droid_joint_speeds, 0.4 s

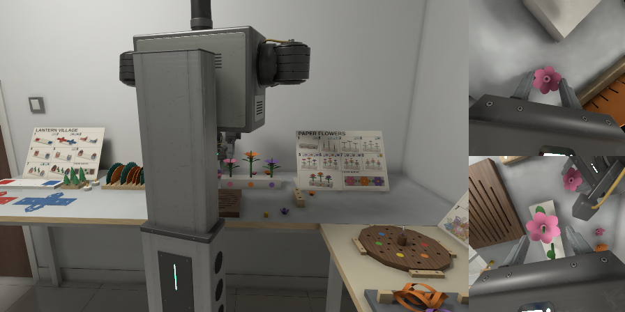R joints 92 -11 -114 80 -66 6 79, 474 62 165, -1 1 -100, 97 22 0, 74. L joints 80 15 -126 68 -48 16 16, 544 168 33, -14 -16 -98, -74 67 0, 49. Torso joints 854. Base. Camera -741 -369 474, 92 32 -24, 32 -95 -1

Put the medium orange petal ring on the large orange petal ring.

[0.04, 0.30, 0.12, -0.30, 0.03, 0.12, 0.08, 0.39, 0.38, 0.19, 0.15, 0.64, -0.21, -0.09, 0.28, 0.57, -0.001, 0.000, 0.000, 0.000]
